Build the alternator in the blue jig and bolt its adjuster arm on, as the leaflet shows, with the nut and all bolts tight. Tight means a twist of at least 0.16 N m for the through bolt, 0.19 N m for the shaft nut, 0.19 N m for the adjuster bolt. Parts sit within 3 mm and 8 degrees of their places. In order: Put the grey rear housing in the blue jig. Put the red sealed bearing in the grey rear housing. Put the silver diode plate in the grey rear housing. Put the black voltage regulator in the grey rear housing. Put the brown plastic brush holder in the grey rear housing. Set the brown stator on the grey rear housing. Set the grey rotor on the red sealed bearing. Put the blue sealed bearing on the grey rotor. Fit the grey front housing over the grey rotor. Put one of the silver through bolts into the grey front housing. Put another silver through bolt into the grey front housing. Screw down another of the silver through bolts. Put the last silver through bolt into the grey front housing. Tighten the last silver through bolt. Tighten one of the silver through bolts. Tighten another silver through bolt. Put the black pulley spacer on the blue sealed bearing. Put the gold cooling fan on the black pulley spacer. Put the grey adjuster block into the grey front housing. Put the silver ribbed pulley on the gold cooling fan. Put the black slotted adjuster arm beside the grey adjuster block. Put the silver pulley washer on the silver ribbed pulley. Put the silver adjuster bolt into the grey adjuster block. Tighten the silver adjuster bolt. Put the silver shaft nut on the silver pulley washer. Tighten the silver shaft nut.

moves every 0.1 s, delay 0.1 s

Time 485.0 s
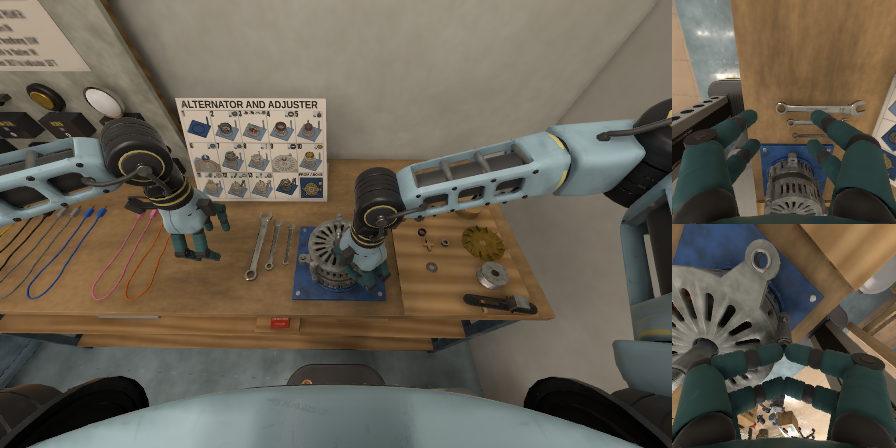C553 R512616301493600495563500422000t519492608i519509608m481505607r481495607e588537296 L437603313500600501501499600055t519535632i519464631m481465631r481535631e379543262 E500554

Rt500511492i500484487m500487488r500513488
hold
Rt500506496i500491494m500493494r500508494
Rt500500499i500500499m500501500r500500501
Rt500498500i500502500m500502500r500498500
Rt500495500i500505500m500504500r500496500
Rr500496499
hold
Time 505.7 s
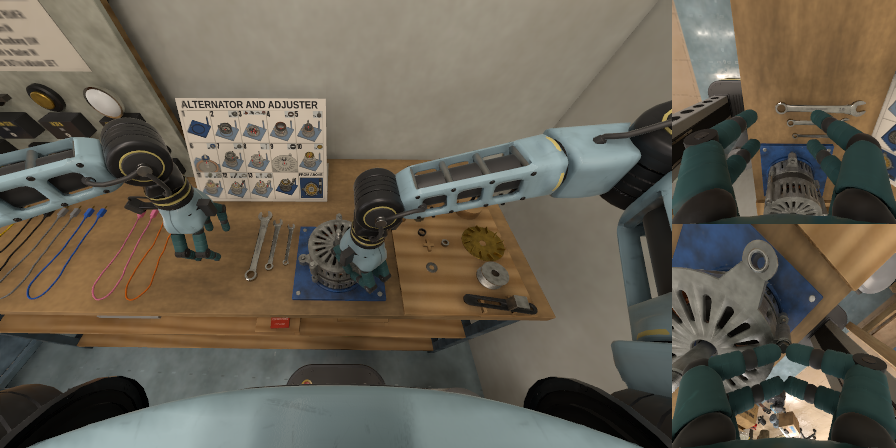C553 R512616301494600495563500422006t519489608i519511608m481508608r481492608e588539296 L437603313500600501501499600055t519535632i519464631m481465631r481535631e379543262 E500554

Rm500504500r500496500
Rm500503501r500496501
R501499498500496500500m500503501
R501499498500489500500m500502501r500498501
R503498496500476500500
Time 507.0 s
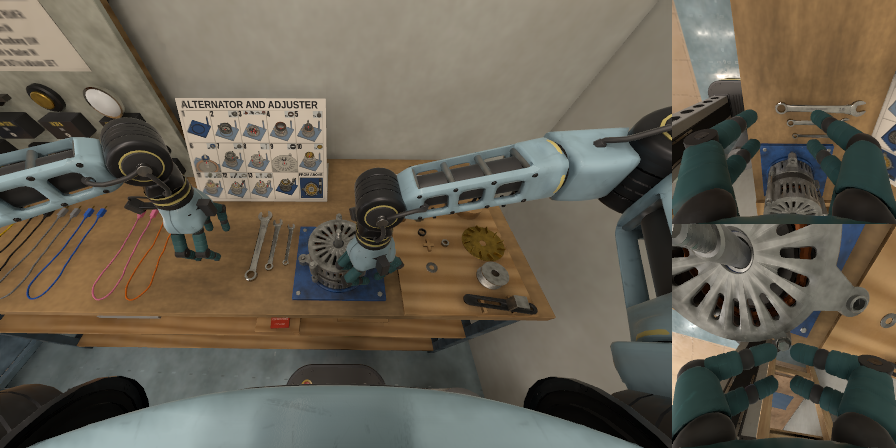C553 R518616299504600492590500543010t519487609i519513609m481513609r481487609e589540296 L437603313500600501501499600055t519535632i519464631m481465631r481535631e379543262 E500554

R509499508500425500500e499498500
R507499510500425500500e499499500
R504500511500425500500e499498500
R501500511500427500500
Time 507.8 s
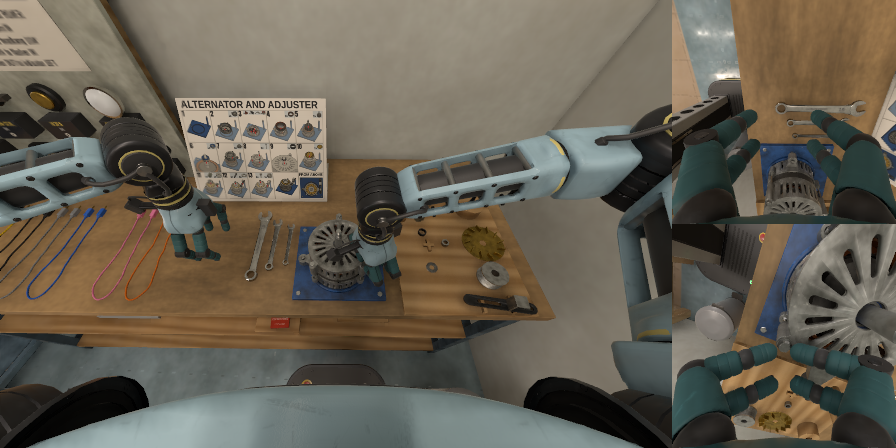C553 R521616306508600504453500589010t519487609i519513609m481513609r481487609e589539296 L437603313500600501501499600055t519535632i519464631m481465631r481535631e379543262 E500554

R499500501
hold
hold
hold
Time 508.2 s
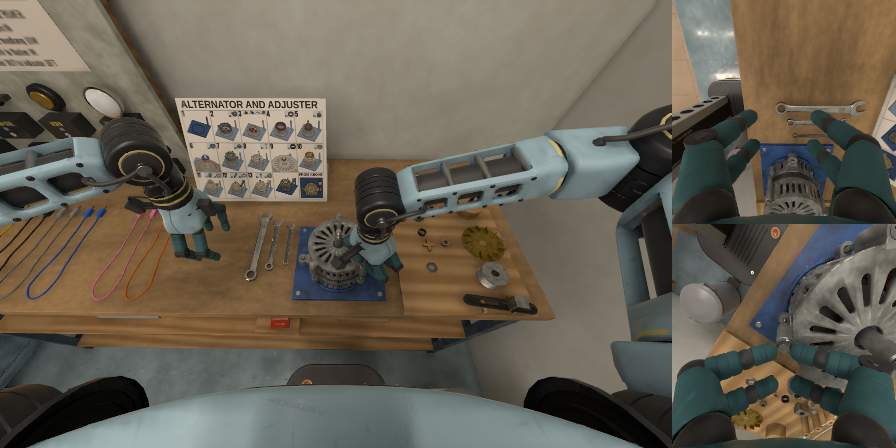C553 R520616307507600505437500578010t519487609i519513609m481513609r481487609e589540296 L437603313500600501501499600055t519535632i519464631m481465631r481535631e379543262 E500554

hold
R501500499500499500500t500505499i500495500m500495500r500505500
R500500499500498500500
Rt500505500m500495500r500505500
Rt500505500i500500501m500495500r500505500
R501500499t500499500i500501500m500495500r500505500
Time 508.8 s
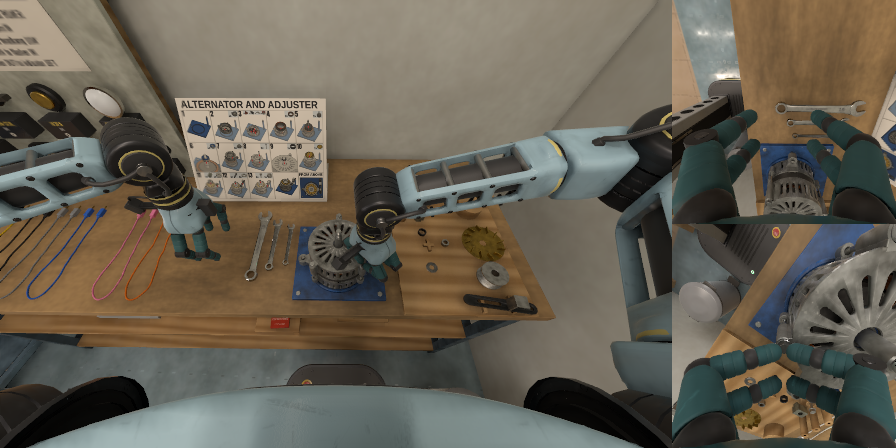C553 R520616307507600505436501577003t519491609i519510609m481509609r481491609e589540296 L437603313500600501501499600055t519535632i519464631m481465631r481535631e379543262 E500554

R501501500t500502498i500496497m500497497r500504497
Ri500495497m500498497
Rt500503499i500494498m500497497r500503497
Rt500503499
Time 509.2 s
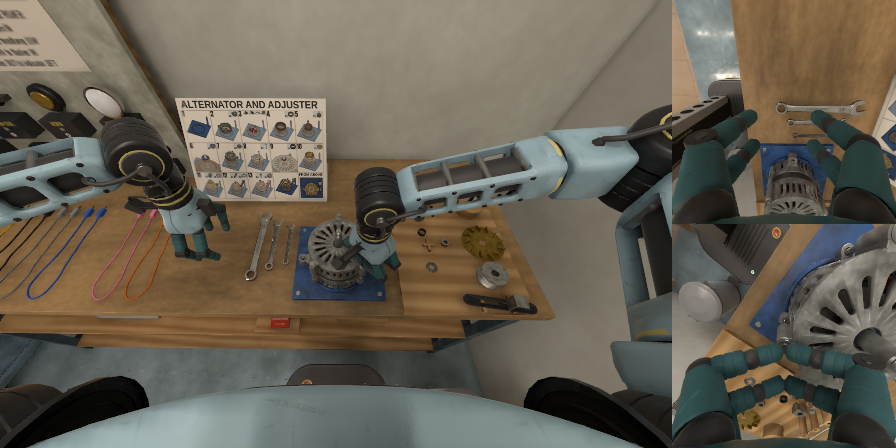C553 R520616307507600505436501577001t519492608i519509608m481507608r481494608e589540296 L437603313500600501501499600055t519535632i519464631m481465631r481535631e379543262 E500554

R501501499501502500500i500495498m500496498r500503498
R502501498501513500500t500504498i500494497r500504498
R504501496501526500500t500505497i500494496m500495497r500505497
R505502493500543500500e499499500
R505502491500555500500i500493495m500494496r500506496
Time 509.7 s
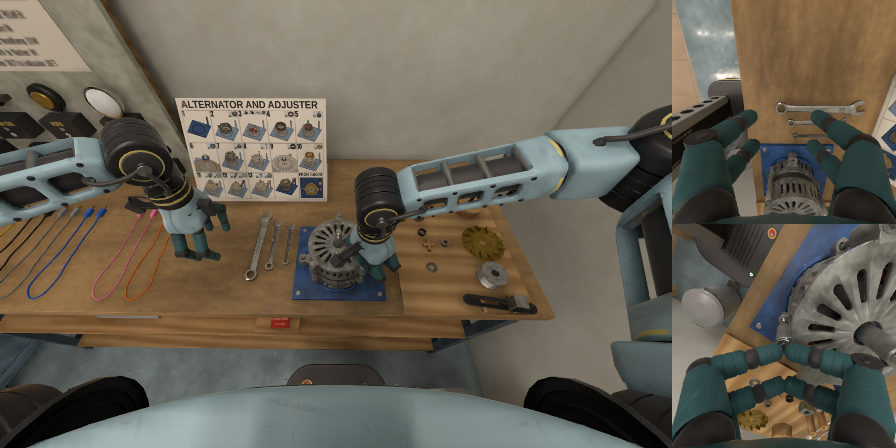C553 R520616307507600505445500584000t519492609i519508608m481506608r481494608e589540296 L437603313500600501501499600055t519535632i519464631m481465631r481535631e379543263 E500554

R504502489500563500500
R502502488500566500500t500506496i500491494m500493495r500506495
R500502488500568500500
R498502488500568500500t500507495i500490493m500493494r500508494e501501500
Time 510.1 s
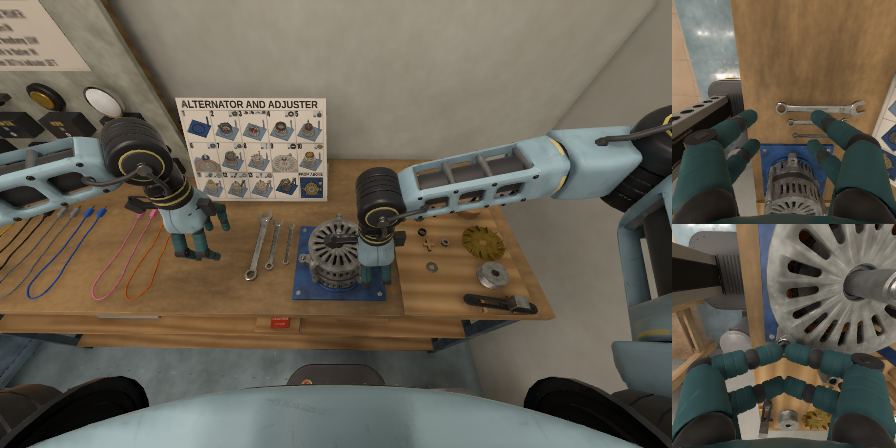C553 R521616304508600500508500600000t519492608i519508608m481506608r481494608e590540296 L437603313500600501501499600055t519535632i519464631m481465631r481535631e379543263 E500554

R496502489500568500500
R494502490499568500500i500489492m500492493r500509493
R492502491499568500500
R491502493499568500500t500508494i500488491m500491492r500509492
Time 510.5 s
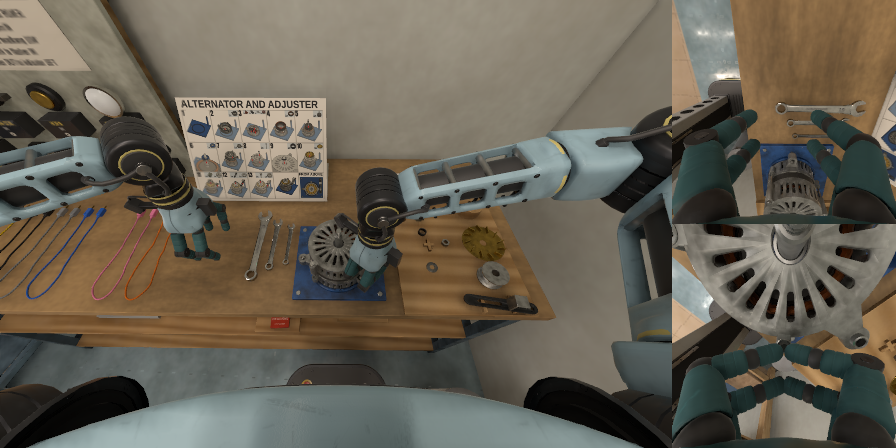C553 R519616300505600494575500567000t519492608i519508608m481505607r481495608e590540296 L437603313500600501501499600055t519535632i519464631m481465631r481535631e379543262 E500554

R490502495499568500500e498500501
R490502497499568500500t500509494i500487490m500490492r500510492
R490502500499568500500t500509493m500489491r500511491
R490502502500567500500t500510493i500486489
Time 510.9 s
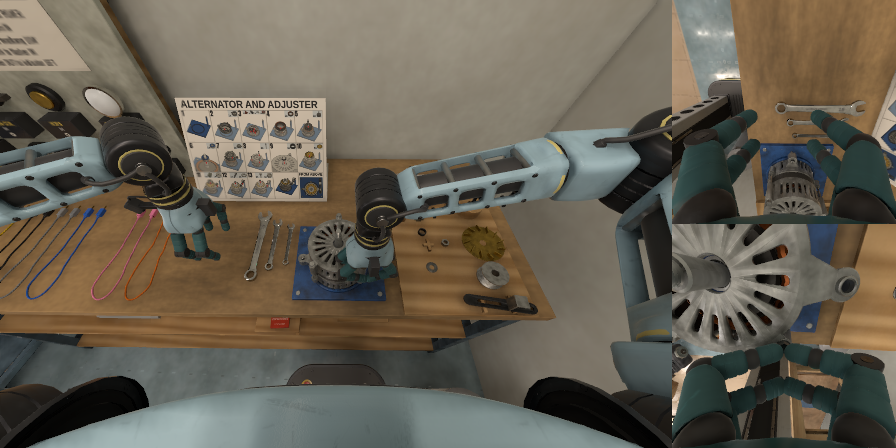C553 R516616299499600492600500496000t519492608i519508608m481505607r481495607e589540296 L437603313500600501501499600055t519535632i519464631m481465631r481535631e379543262 E500554

R492502503500559500500
R494501503500549500500t500510492i500485488m500488490r500512490
R497501502499532501500
Rt500511491i500484486m500487488r500513488
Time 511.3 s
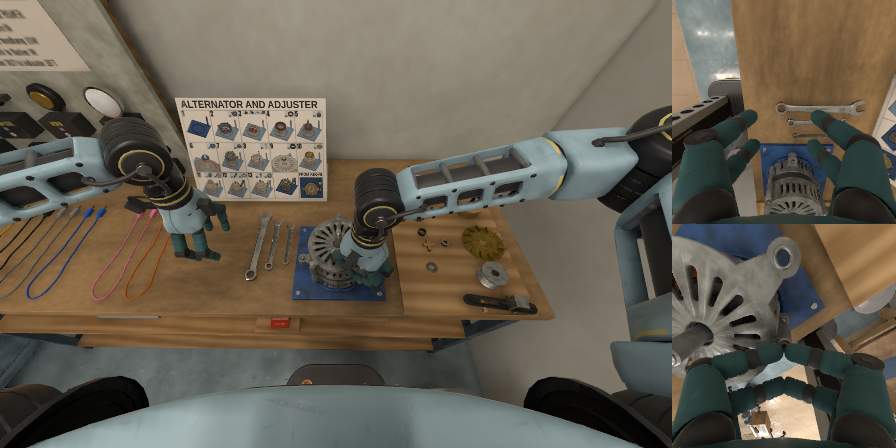C553 R513616300495600494575500434000t519492608i519508608m481505607r481495607e589540296 L437603313500600501501499600055t519535632i519464631m481465631r481535631e379543262 E500554

hold
R500502499500502500500
Rt500512490i500483485m500486487r500514487
hold
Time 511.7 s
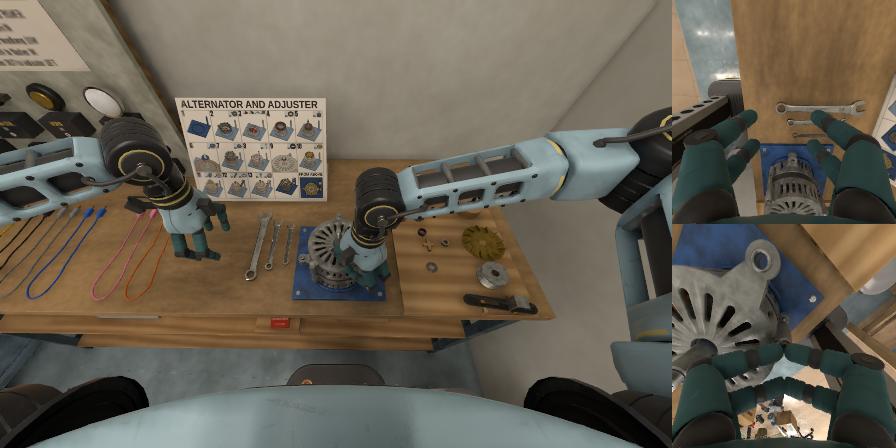C553 R512616301493600495564500423000t519492608i519508608m481505607r481495607e589540296 L437603313500600501501499600055t519535632i519464631m481465631r481535631e379543262 E500554

Ri500482483m500485486r500515485
Rt500507495i500490492m500492493r500508493
Rt500499500i500501500m500501500r500500501
Rt500498500i500502500m500502500r500498500
Rt500495500i500505500m500504500r500496500
R501501499m500503499r500496499
hold
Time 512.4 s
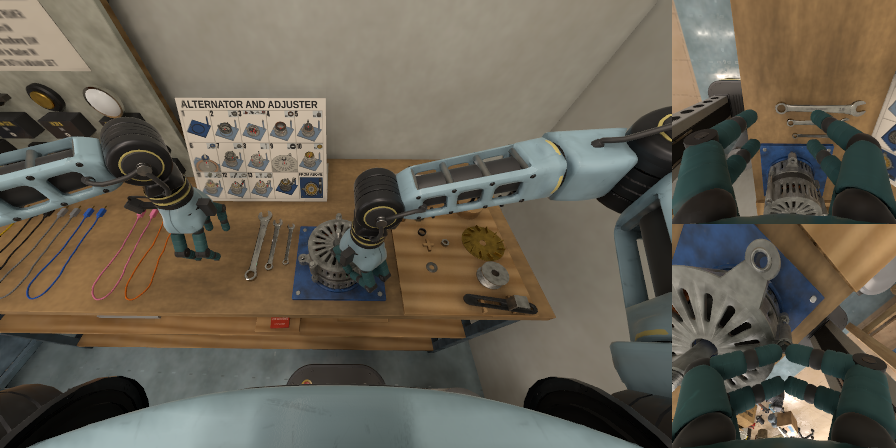C553 R512616301493600495564500423003t519490608i519510607m481508608r481493608e589540296 L437603313500600501501499600055t519535632i519464631m481465631r481535631e379543262 E500554

Rm500503500r500496500
Rm500503502r500497501
R501499498500496500500t500500501i500500501m500503502
R502498497500490500500m500503502r500498502e499497500
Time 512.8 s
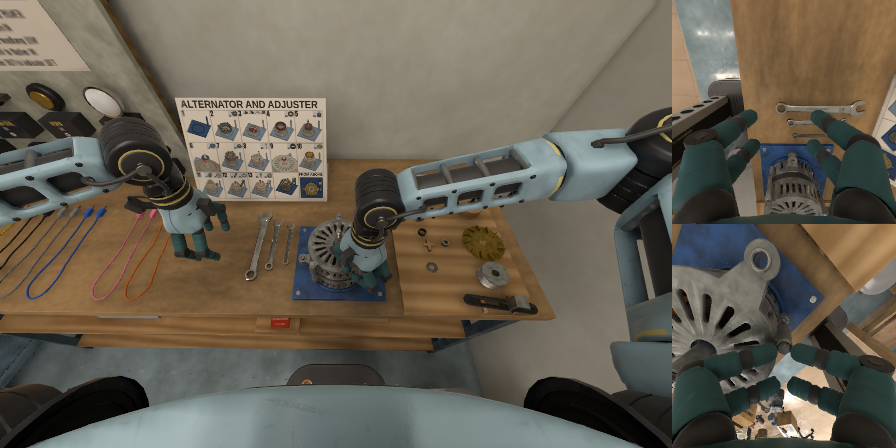C553 R512616301493600495564500423010t519487608i519513608m481511608r481488608e589540296 L437603313500600501501499600055t519535632i519464631m481465631r481535631e379543262 E500554

R503498496500476500500r500498501
R506499494500459500500
R508499494500444500500
R511499494500434500500
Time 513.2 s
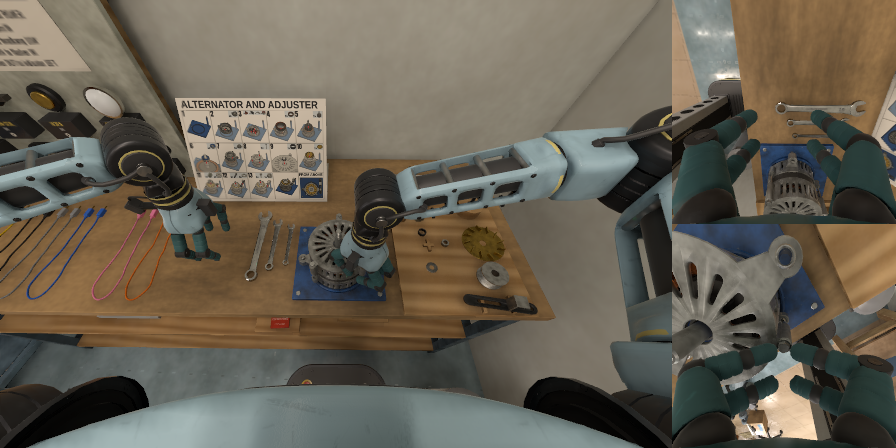C553 R513616300495600493585500447010t519487609i519513609m481513609r481487609e589540296 L437603313500600501501499600055t519535632i519464631m481465631r481535631e379543262 E500554

R513499496500429500500e502500499
R513500499500426500500e500499500
R513500502500425500500e499499500
R512500505500425500500e500499500
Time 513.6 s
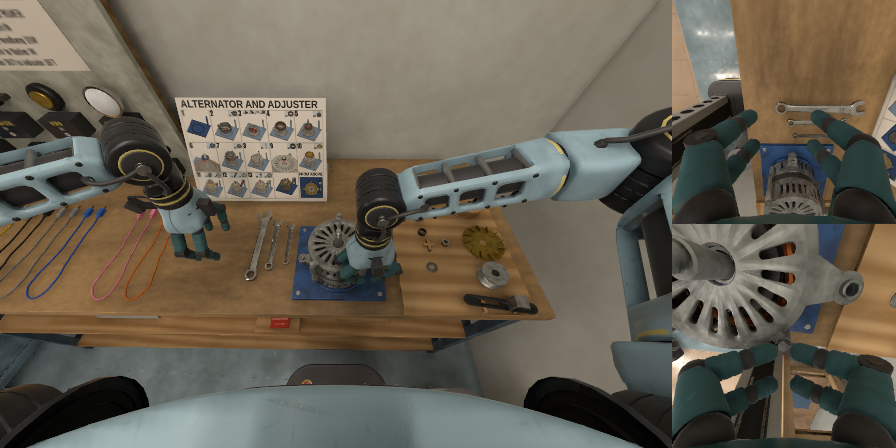C553 R517616299502600492597500524010t519487609i519513609m481513609r481486609e589540296 L437603313500600501501499600055t519535632i519464631m481465631r481535631e379543262 E500554

R511500507500425500500e499500500
R509499509500425500500e499500500
R507499510500425500500e499500500
R504499511500425500500e499498500
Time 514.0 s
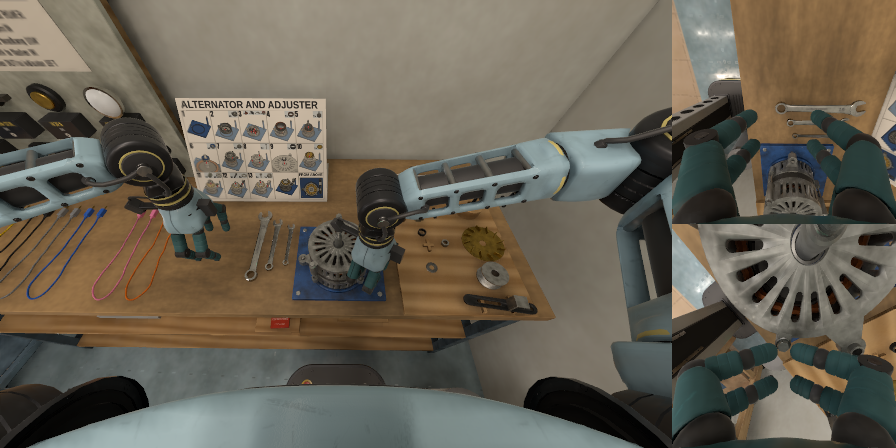C553 R521616302508600496545500589010t519487609i519513609m481513609r481486609e590540296 L437603313500600501501499600055t519535632i519464631m481465631r481535631e379543262 E500554

R501500511501427500500
R498500510501430500500
R497501508501440500500
R497501505500454500500
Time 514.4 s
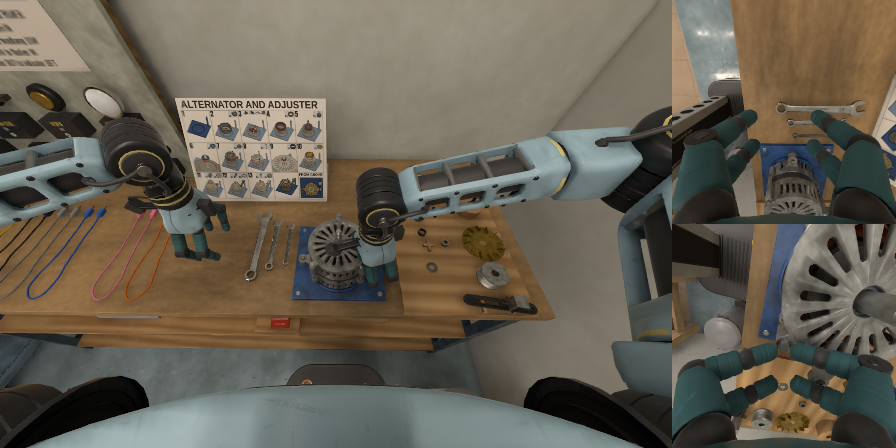C553 R521616306508600503466500594010t519487609i519513609m481513609r481486609e590540296 L437603313500600501501499600055t519535632i519464631m481465631r481535631e379543262 E500554

R498501503500470500500
R499500501
hold
hold
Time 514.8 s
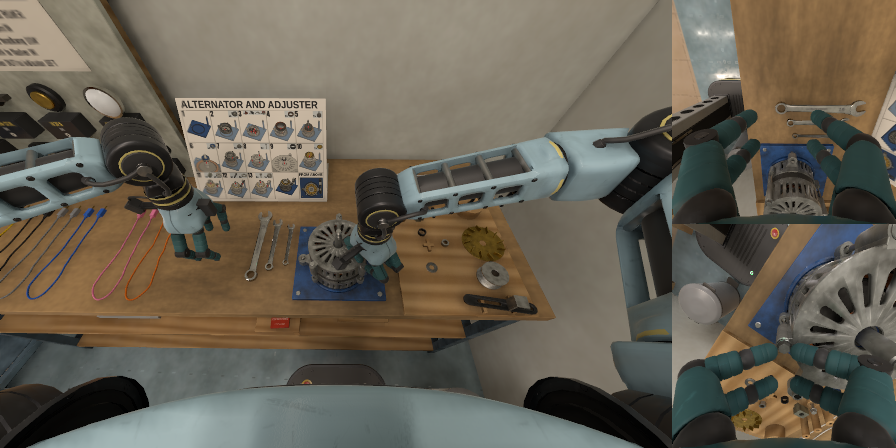C553 R520617307506600506436500577010t519487609i519513609m481513609r481486609e589540296 L437603313500600501501499600055t519535632i519464631m481465631r481535631e379543262 E500554

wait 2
R501500499500499500500t500505500i500495500m500495500r500505500
hold
Rt500505500i500495500m500495500r500505500
R500499499500499500500t500500499i500500499m500495500r500505500
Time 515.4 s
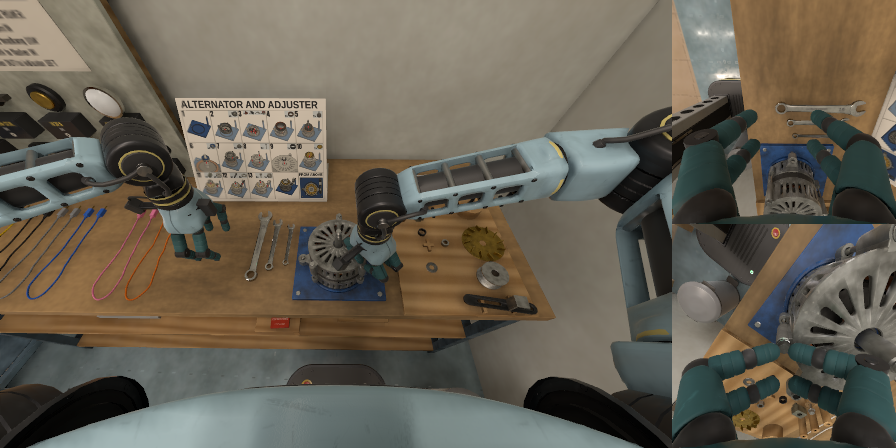C553 R520617307506600506435500576004t519490610i519511609m481511609r481489609e589540296 L437603313500600501501499600055t519535632i519464631m481465631r481535631e379543262 E500554

Ri500500499m500495500r500505500
Rt500503498i500495497m500497498r500503498
Rt500504498i500495497m500497497r500502497
R501500499m500498497r500502497
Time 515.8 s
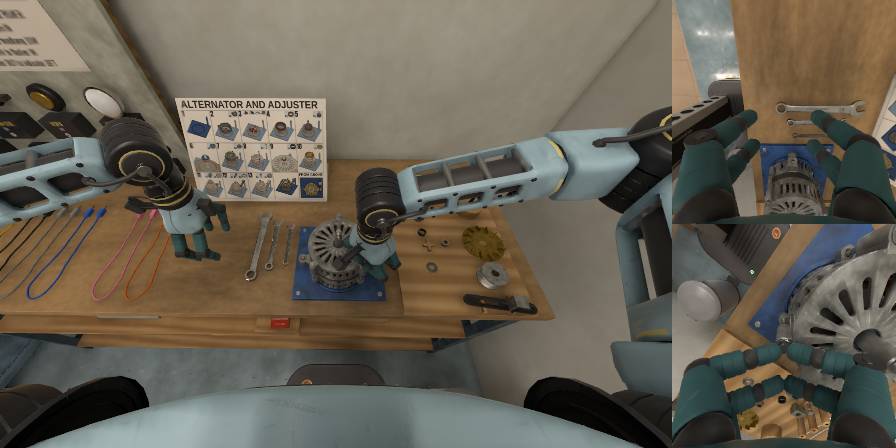C553 R520616307506600506435500576002t519491608i519509608m481506609r481493609e589540296 L437603313500600501501499600055t519535632i519464631m481465631r481535631e379543262 E500554

Rt500503499
R501501499500502500500i500496498m500497498r500503498
R502501498500513499500t500504498i500495497
R504501496500526499500i500494497m500496497r500504497
R505501494500543500500e499499500
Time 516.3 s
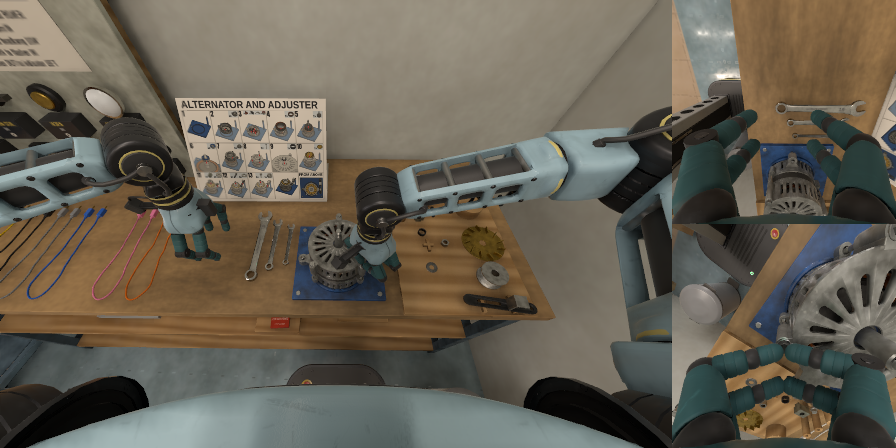C553 R520616307507600505440500580001t519492608i519509608m481506608r481493608e589540296 L437603313500600501501499600055t519535632i519464631m481465631r481535631e379543263 E500554

R505501491501555500500t500505497i500493495m500495496r500505496
R504501489501563500500
R502501488500567500500i500492495m500494496r500506496
R500502488500568500500t500506496i500491494m500494495
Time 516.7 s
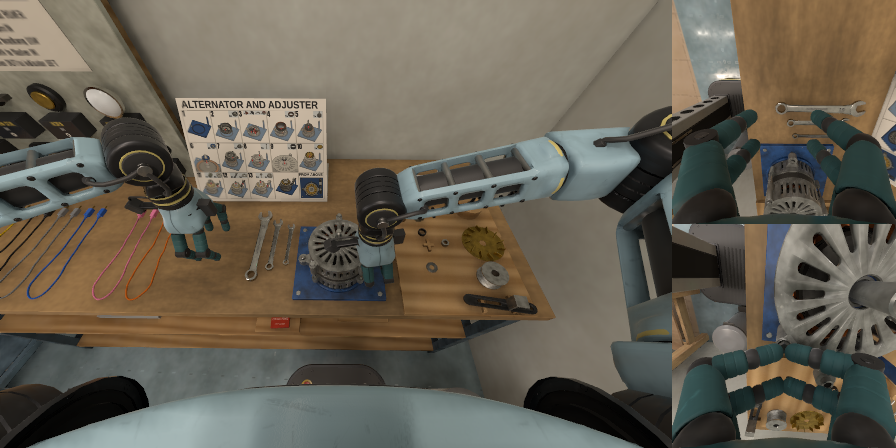C553 R521616304509600501497499600000t519492609i519509608m481505607r481494607e589540296 L437603313500600501501499600055t519535632i519464631m481465631r481535631e379543263 E500554

R498502488500568500500m500493495r500507495e501500500
R496502489500568500500i500490493
R494502490499568500500t500507495i500489492m500492494r500508494
R493502492499568500500
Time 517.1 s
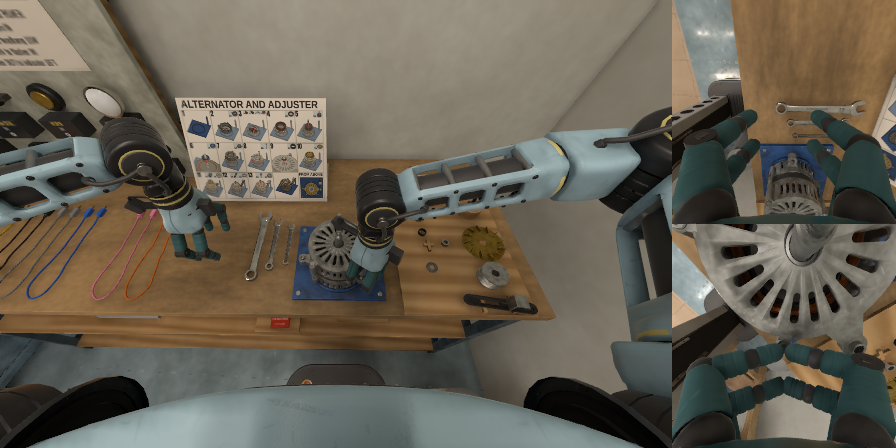C553 R520616301506600495567500574000t519492608i519509608m481505607r481494607e590540296 L437603313500600501501499600055t519535632i519464631m481465631r481535631e379543262 E500554

R492501493499568500500t500508494i500488491m500491493r500509493
R491502495500568500500
R490502497500568500500e498499501
R490501499500568500500t500509494i500487490m500490492r500510492e498498501
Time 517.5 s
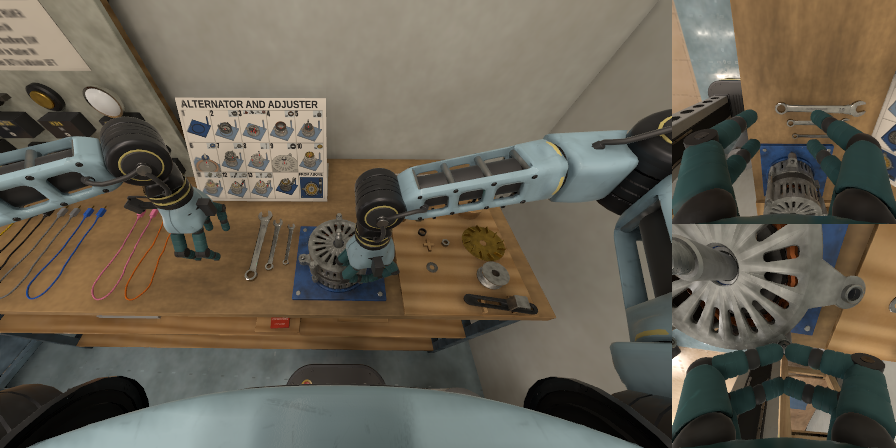C553 R516616299501600492600500507000t519492608i519509608m481505607r481494607e590541296 L437603313500600501501499600055t519535632i519464631m481465631r481535631e379543262 E500554

R491501502499567500500e497499501
R492501503499560500500t500510493i500486489m500489491r500511491e498499501
R495501503500549501500t500510492i500485488m500489490r500512490
R497501502500532501500
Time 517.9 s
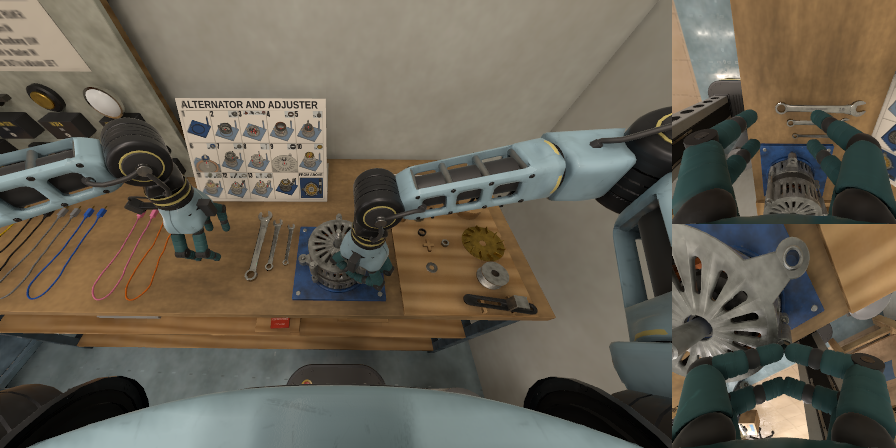C553 R513616300495600493579500439000t519492609i519509608m481505607r481495607e589540296 L437603313500600501501499600055t519535632i519464631m481465631r481535631e379543262 E500554

Rt500511491i500484486m500488489r500513489
hold
Ri500483485m500487488r500513488
hold
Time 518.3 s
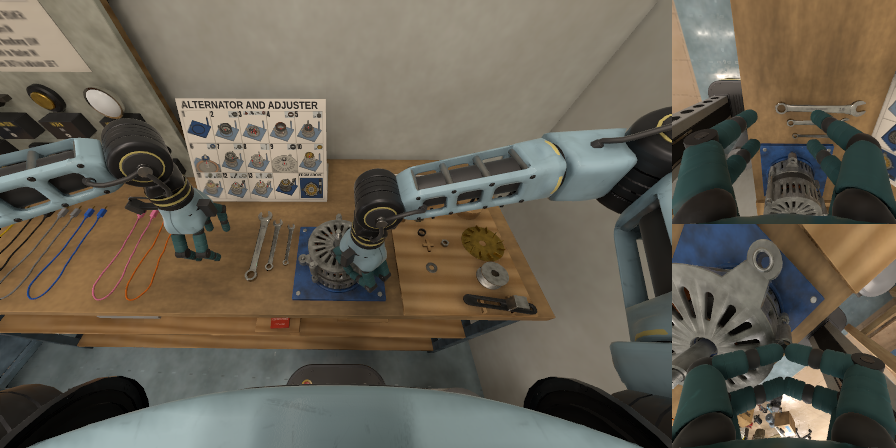C553 R512617301494600495566500424000t519492609i519509608m481505607r481495607e589540296 L437603313500600501501499600055t519535632i519464631m481465631r481535631e379543262 E500554

Rt500512490i500482484m500486487r500514487
Rt500506495i500490493m500492494r500508494
Rt500501500i500501500m500501500r500500501
Rt500498500i500502500m500502500r500498500
Rt500495500i500505500m500504500r500496500
Rm500503499r500496499
hold
R501500499i500501500m500504500r500496500
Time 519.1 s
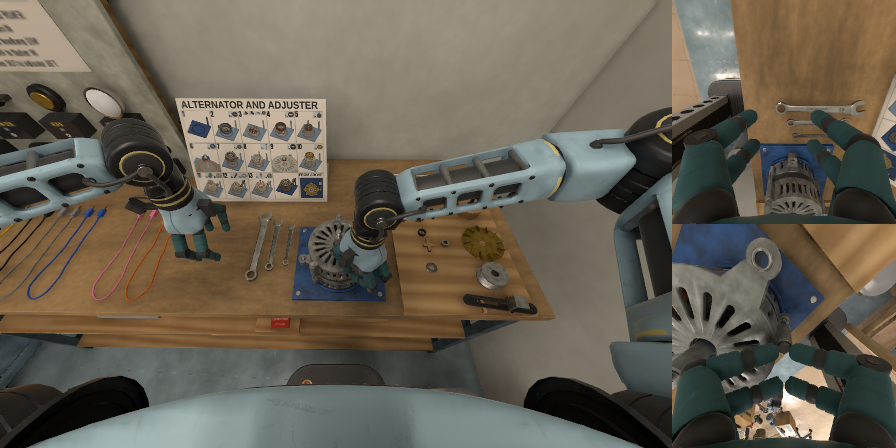C553 R512617301493600494565500424009t519487609i519513608m481509607r481490607e589540296 L437603313500600501501499600055t519535632i519464631m481465631r481535631e379543262 E500554

Rm500504501r500497501
R501500498500497500500i500500501m500503502r500497502
R502499497500490500500
R504498496500476500500m500501501
R506498494500459500500
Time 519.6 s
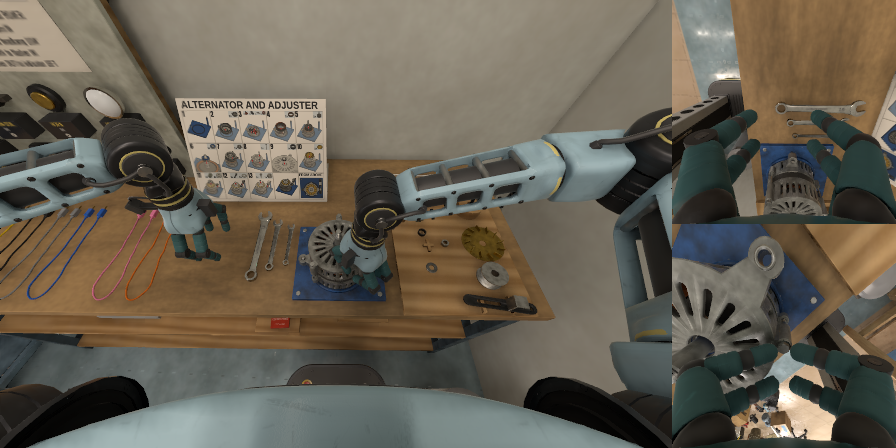C553 R513617300494600494570500429010t519487609i519513609m481513609r481487609e589541296 L437603313500600501501499600055t519535632i519464631m481465631r481535631e379543262 E500554

R508499494500444500500
R511499495500434500500
R513500497500429500500e501499499
R513500499500426500500e499499500
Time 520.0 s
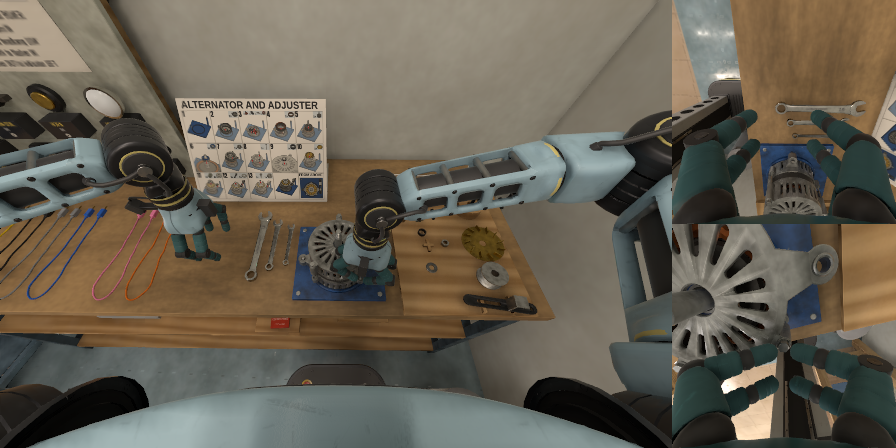C553 R515616299499600492599500483010t519487609i519513609m481513609r481487609e589541296 L437603313500600501501499600055t519535632i519464631m481465631r481535631e379543262 E500554

R513499502500425500500e498499500
R512499505500425500500e499499500
R511500507500425500500e499500500
R509500509500425500500e499500500
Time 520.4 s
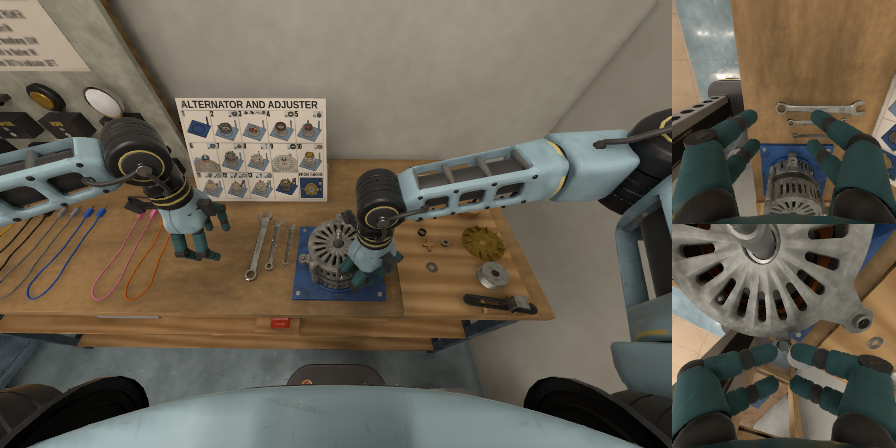C553 R519616300505600493578500563010t519487609i519513609m481513609r481487609e590541296 L437603313500600501501499600055t519535632i519464631m481465631r481535631e379543262 E500554

R507500510500425500500e498498500
R504499511500425500500
R501499511500427500500
R498500510500430500500
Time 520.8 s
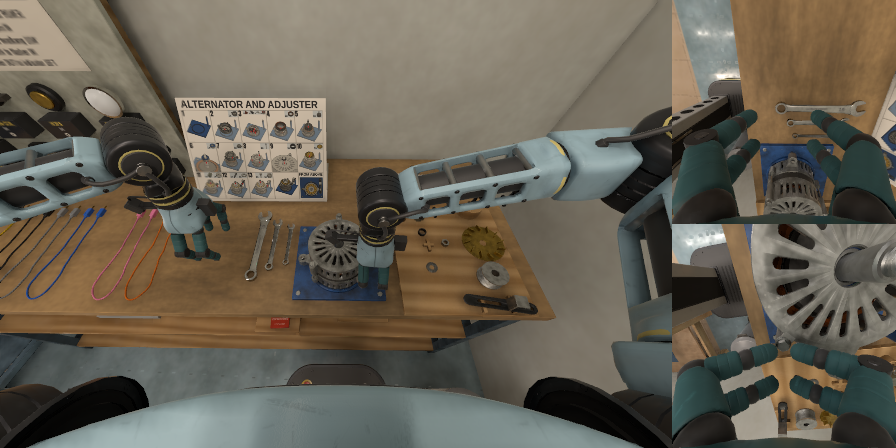C553 R521616304508600499503500600010t519487609i519513609m481513609r481487609e590540296 L437603313500600501501499600055t519535632i519464631m481465631r481535631e379543262 E500554

R497501508501440500500
R497501505501454500500
R498500503501470500500
R499500501500484500500
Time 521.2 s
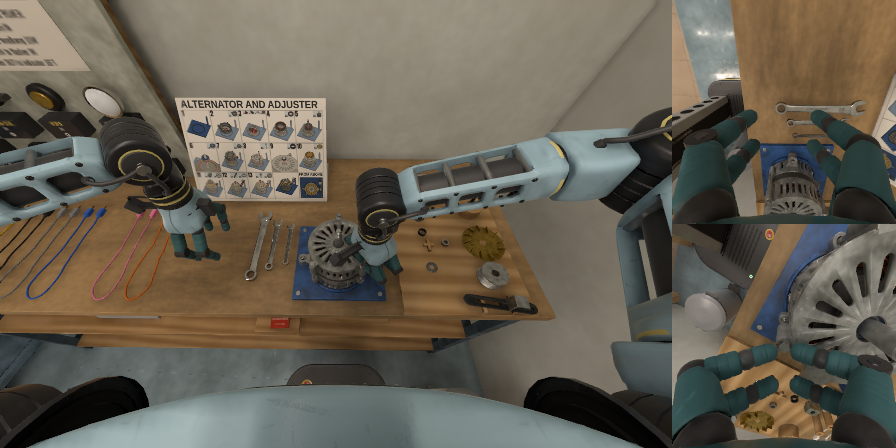C553 R520616307507600505442500582010t519487609i519513609m481513609r481487609e590540296 L437603313500600501501499600055t519535632i519464631m481465631r481535631e379543262 E500554

hold
hold
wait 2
R500500499500499500500t500505500i500495500m500495500r500505500
hold
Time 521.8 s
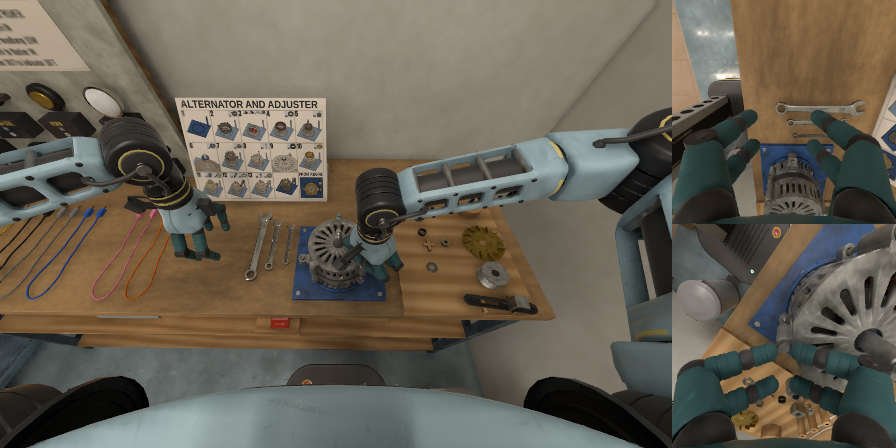C553 R520616307507600506435500576010t519487609i519513609m481513609r481487609e589540296 L437603313500600501501499600055t519535632i519464631m481465631r481535631e379543262 E500554

Ri500495500r500505500
R500499499500499500500t500499500i500500499m500495500r500505500
Ri500500499m500495500r500505500
Rt500503498i500495496m500497497r500503497
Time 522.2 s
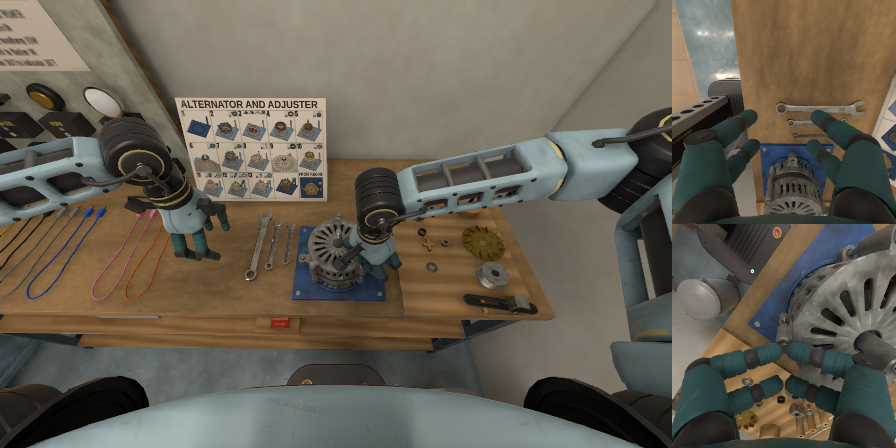C553 R520616307507600506434500575003t519491609i519510610m481508609r481492609e589540296 L437603313500600501501499600055t519535632i519464631m481465631r481535631e379543262 E500554

Rm500498497
R501500499r500502497
Rm500498498
R501501499500502500500t500503499i500496498m500497498r500503498
R502501498501513500500i500495498
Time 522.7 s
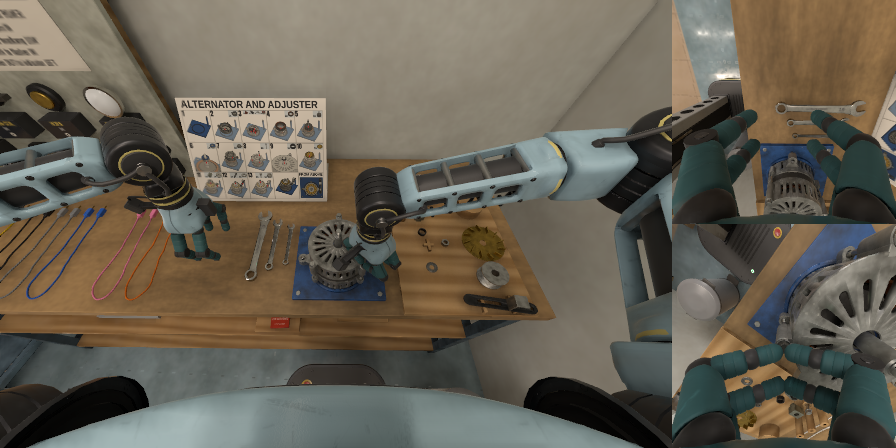C553 R520616307507600506434500575001t519491608i519508608m481507608r481494608e589540296 L437603313500600501501499600055t519535632i519464631m481465631r481535631e379543262 E500554

R504501496501526500500t500504498i500494497m500496497r500504497e499498500
R505501493500543500500e499499500
R505501491500555500500t500505497i500493495m500495496r500505496
R504501489500563500500
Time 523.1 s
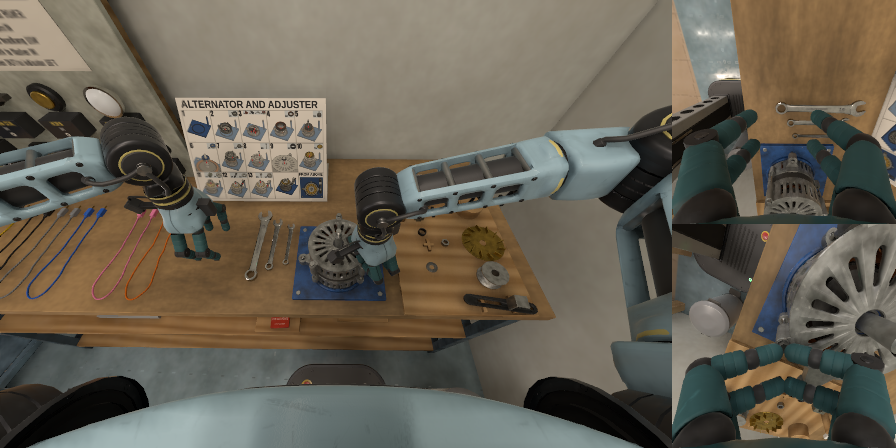C553 R521616306508600504460500592001t519492608i519508608m481506607r481494607e589540296 L437603313500600501501499600055t519535632i519464631m481465631r481535631e379543263 E500554

R502501488500566500500i500492495m500494496r500506496
R500502488500568500500
R498502488500568500500t500506496i500491493m500493495r500507495e498502501
R496501489500568499500e499500501
